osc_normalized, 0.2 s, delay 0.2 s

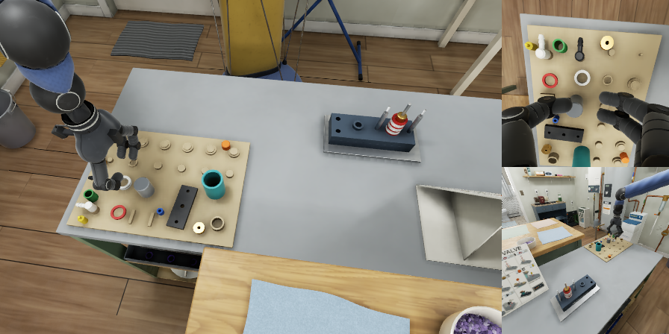R 800 -576 89, 0 1 -100, -92 39 0, 39, tips 0 -32 159, 15 30 161, -15 30 160. Base. Camera 1214 -357 704, -47 11 -88, 26 96 -2

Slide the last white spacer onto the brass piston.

[-0.001, -0.027, -0.070, 0.000, 0.000, 0.000, 0.48, 0.000, 0.000, 0.000, 0.000, 0.000, 0.000, 0.000, 0.000, 0.000, 0.000, 0.000, 0.000]
